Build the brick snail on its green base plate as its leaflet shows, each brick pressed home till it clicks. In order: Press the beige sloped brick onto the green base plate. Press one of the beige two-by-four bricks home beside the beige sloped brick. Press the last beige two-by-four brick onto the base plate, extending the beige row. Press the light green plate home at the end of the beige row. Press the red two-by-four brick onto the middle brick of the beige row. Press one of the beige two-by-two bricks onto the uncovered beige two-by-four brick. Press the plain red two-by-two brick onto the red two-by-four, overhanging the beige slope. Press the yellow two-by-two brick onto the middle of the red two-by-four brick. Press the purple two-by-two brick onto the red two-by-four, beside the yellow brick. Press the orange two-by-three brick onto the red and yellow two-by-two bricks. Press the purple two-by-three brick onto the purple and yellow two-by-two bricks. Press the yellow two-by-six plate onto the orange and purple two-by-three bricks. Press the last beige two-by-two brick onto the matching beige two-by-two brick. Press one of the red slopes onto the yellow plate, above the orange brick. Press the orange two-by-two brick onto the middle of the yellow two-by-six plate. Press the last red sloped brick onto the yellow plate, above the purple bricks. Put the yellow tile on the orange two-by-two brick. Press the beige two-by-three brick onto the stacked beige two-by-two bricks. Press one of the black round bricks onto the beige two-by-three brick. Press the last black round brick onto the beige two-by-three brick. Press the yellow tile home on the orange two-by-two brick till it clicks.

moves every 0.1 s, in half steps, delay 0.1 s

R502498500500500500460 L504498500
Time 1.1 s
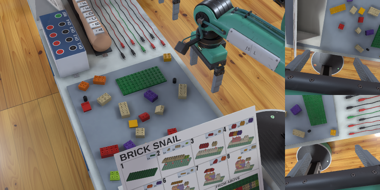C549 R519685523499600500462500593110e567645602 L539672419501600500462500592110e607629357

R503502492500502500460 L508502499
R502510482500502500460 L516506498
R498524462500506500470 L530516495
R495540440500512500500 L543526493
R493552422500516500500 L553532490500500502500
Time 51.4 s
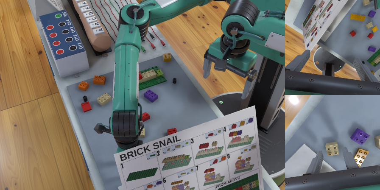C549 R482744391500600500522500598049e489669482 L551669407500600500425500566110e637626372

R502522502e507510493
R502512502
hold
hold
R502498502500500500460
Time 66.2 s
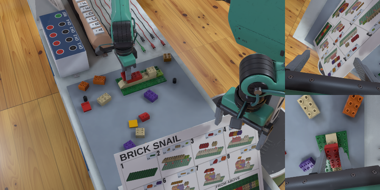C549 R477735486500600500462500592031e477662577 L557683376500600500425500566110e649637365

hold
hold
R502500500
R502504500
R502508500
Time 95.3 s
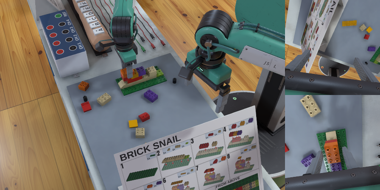C549 R478730486500600500461501592049e490657578 L536670398500600500443500582110e622632368

R515464490500516502500
R528456481500530500500
R545468467500548500500e496480468
R556486458502562500500e495480452
R557498455502568500500e494488448
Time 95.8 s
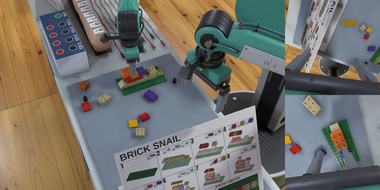C549 R487722479500600500496500600049e490652572 L536670398500600500443500582110e622632368

R556506458500570500500e496490448
R552518462500570500500
R547532469500568500500
R536546476500562500500
R523554485500554498500
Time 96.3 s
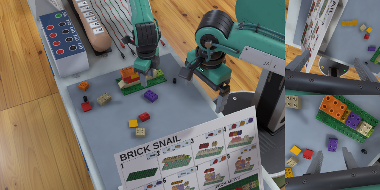C549 R500731469500600501561500579049e488652559 L536670398500600500443500582110e622632368

R511544493500536500500
R504528500500520500500
R502512502498510500500
R502502502
hold
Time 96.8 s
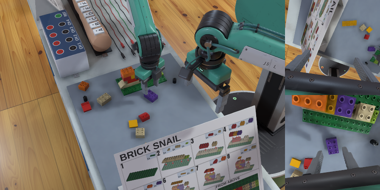C549 R500736468500600500572500570049e488656557 L536670398500600500443500582110e622632368

hold
R502504502
R500510502
R500520502
R502528502e499510490
R502532502
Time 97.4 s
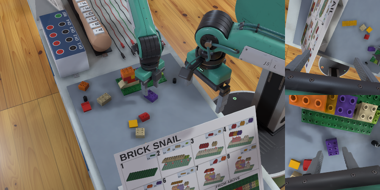C549 R500741469500600500572500570049e488657556 L536670398500600500443500582110e622632368

R502530500
R502524500
R502514502500500500460
R502504502500500500460
R502500502500500500460
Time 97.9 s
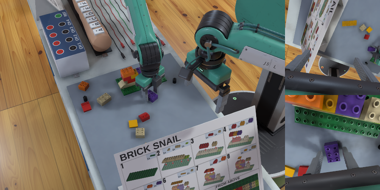C549 R500747468500600500572500570031e487660555 L536670398500600500443500582110e622632368

hold
R500496502
R500488502
R502474500500498500500
R502452500500484500500
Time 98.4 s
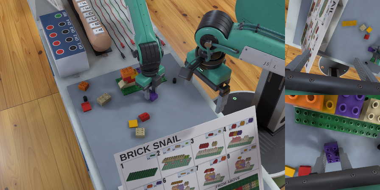C549 R500744469500600500571500570031e487659556 L536670398500600500443500582110e622632368

R500434502500468500500
R499426506500452500500
R494430515500438500500e504472522
R485446530500432500500e504478538
R479462545500430500500e505488548
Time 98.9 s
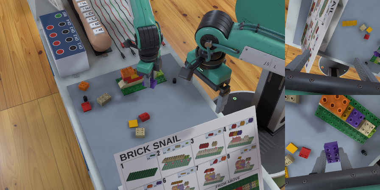C549 R498726473500600500524500597031e489652563 L536670398500600500443500582110e622632368

R474478555500430500500
R470488560500432500500
R470494560500438500500
R472498555500446500500
R481500542500464500500
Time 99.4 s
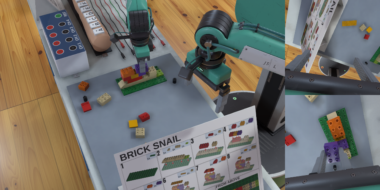C549 R490724489500600500467500594031e491654580 L536670398500600500443500582110e622632368

R489502527500480500500
R495500513500490500500
hold
R502498500
hold
hold
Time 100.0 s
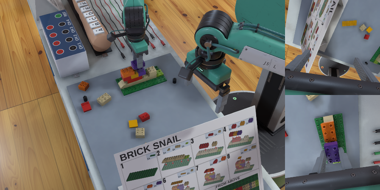C549 R489724491500600500461500592031e492655584 L535670398500600500443500582110e622632368

R504500502
hold
R504502502
R504508500
R502516500e497502492
R500520500e497502490
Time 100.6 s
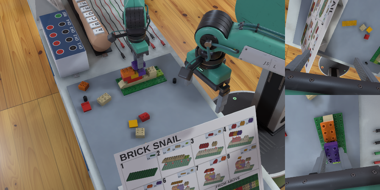C549 R489726491500600500461500592031e492655583 L536670398500600500443500582110e622632368

R502516500
R502510502
R502506500
R502506500
R502508500
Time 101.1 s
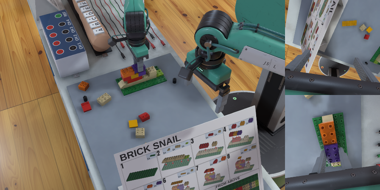C549 R489730491500600500461500592031e491656583 L536670398500600500443500582110e622632368

R502514502
R502520502
R502524502
hold
hold
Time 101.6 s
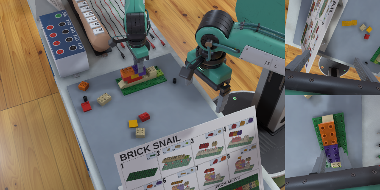C549 R489731491500600500461500592031e491657583 L536670398500600500443500582110e622632368

R502520502
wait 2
R502508502 L504492496
R502500502500500500518 L509486489
R502498500 L523492471
R502496500 L537502452
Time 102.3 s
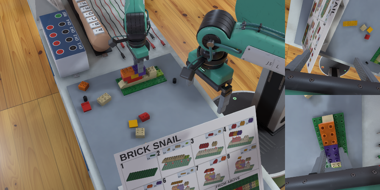C549 R489731491500600500461500592049e491657583 L539669393500600500443500582110e625632367

R504484500 L549518436
R506470497 L554530429
R514462478502508500500 L554536429
R521460453502516500494 L553538432e558528479
R534472426500524500500e489476423 L545538437e551522484
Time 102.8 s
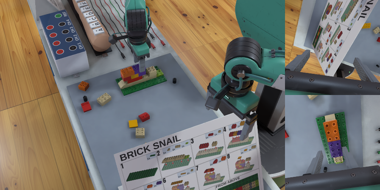C549 R491723486500600500467500594046e491654578 L551677376500600500443500582110e641640360

R542486409500530500500e489478399 L538532447
R541498401500536500500e491486388 L528520465
R535506399500540500500 L518512480
R527512400500542500500 L507504493
R519516397498544500500
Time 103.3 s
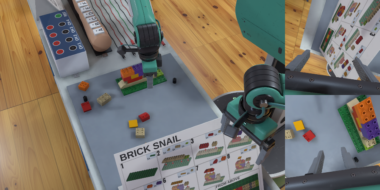C549 R501724456500600501505499600043e489650549 L557682367500600500443500582110e649644358

R512518396498544500500 L502498502
R506522397498544502500
R502524395498542502500e526518392
R500526395500542500500e533522396
R499526398500540500500e539526397
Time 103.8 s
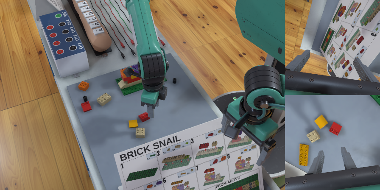C549 R502730430501600501541499591043e495655520 L558682367500600500443500582110e649644358

R497526400498538502500
R494524408498530502500
R493522420498524502500
R494516444498516502500
R494510468498508502500
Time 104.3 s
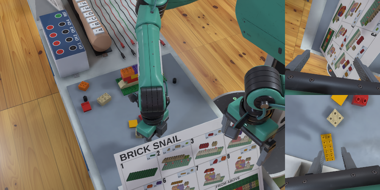C549 R501736406500600501564499577043e506663497 L558683367500600500443500582110e649644358

R494504487498504500500
R498500498
hold
hold
hold
hold
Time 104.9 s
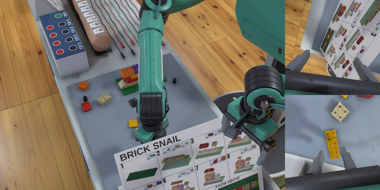C549 R501737404500600501566499575043e508664495 L558682367500600500443500582110e649644358

R500498504 L498498504
R499498506 L497498506
hold
hold
L500498504
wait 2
R502502504
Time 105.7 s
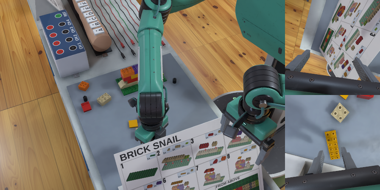C549 R501737404500600500566499576043e507664496 L557683367500600500443500582110e648644358

R502510504
R502520504
R502528504
R502530504
R502528502
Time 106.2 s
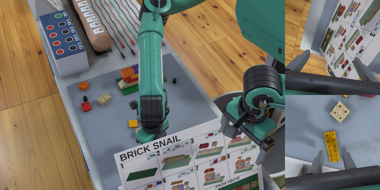C549 R501743404500600501566499575043e508667495 L557683367500600500443500582110e648644358

R502520502
R502512504498500502460
R500504504498500502460
R500498502500500500460
hold
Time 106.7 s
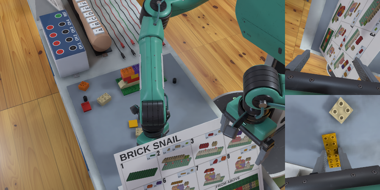C549 R501747404499600500566500576025e508669495 L557682367500600500443500582110e648644358

R502496502
R502484504
R501466506500498500500
R497442512500492500500
R493430527500484500500
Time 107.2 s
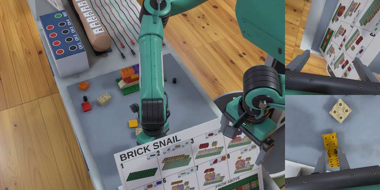C549 R501740405500600500563500577025e507665497 L557683367500600500443500582110e648644358

R487436560500476500500
R482454591500468498500
R478466607500462498500
R476474609500460498500e457476599
R478478609500458500500
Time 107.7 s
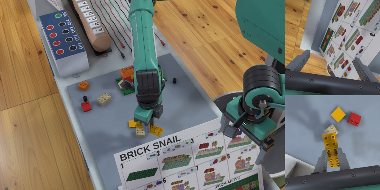C549 R496728428500600499537501593025e495655520 L557682367500600500443500582110e648644358

R478482609502456500500
R476484609502456500500
R476486611502456498500
R476486611500456498500e487494602
R476486611500458500500
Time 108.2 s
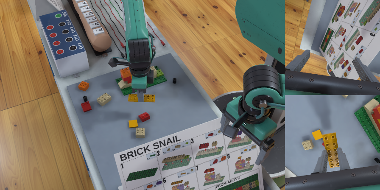C549 R490724457500600499496501600025e489652550 L557682367500600500443500582110e648644358

R476488611502460500500
R478492607502464500500
R479494599500470500500
R482498589500474500500
R489506562502482500500
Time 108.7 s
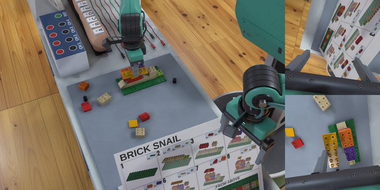C549 R484722485500600499465501594025e490654578 L557682368500600500443500582110e648644358

R494508535502492500500
R498506514
L502498500
hold
hold
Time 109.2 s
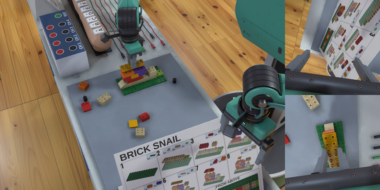C549 R483723489500600500461500592025e491655582 L557682367500600500443500582110e648644358

hold
hold
R502498500
R504498498
hold
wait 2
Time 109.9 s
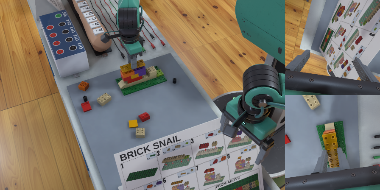C549 R483723489500600500461500592025e491655581 L557682367500600500443500582110e648644358

R500500502
R502502500500498500500e499494492
R502504500
R502506502
R502508502
R502508502
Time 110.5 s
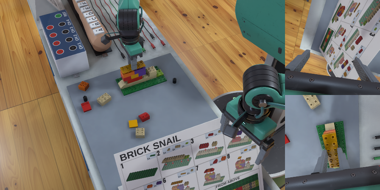C549 R483725489500600500461500592025e491655581 L557682367500600500443500582110e648644358

R502514502
R502522502
R500532502
R500540502
R502540502
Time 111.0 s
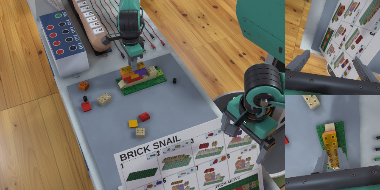C549 R483726489499600500461500592025e491656580 L557682368500600500443500582110e648644358

hold
hold
R502518502
R502500502500500498517
R502498502
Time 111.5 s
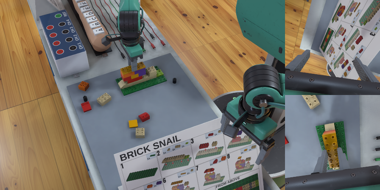C549 R483726489500600500461500592042e491656580 L557683367500600500443500582110e648644358

hold
R504494504
R504492502
R502486502
R502478496500502500500
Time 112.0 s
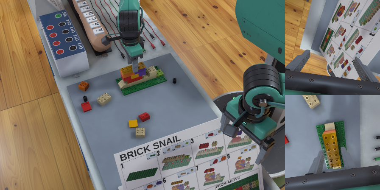C549 R484725489500600500461500592042e491655581 L557682367500600500443500582110e648644358

R513476476500514500500
R529480452500530500507e492480449
R537488435500548500500
R538496425502562500500
R532504424500568500500
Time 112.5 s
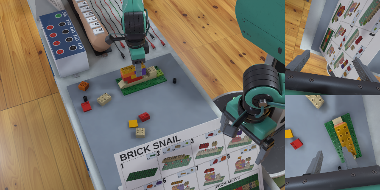C549 R491721473500600500501500600049e489651567 L557682367500600500443500582110e648644358

R522510429500570500500
R512514432500570500500e499498424
R507516433500570500500e502502425
R503518435500570502500e504504429
R501520436498570502500e506508429
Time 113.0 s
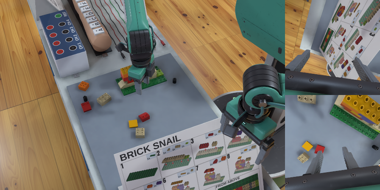C549 R493726456500600501558499582049e489651546 L557682367500600500443500582110e648644358

R499520436498570500500e508510431
R497522434500570500500
R494522430500570502500
R492524428500570502500
R490526431498562500500
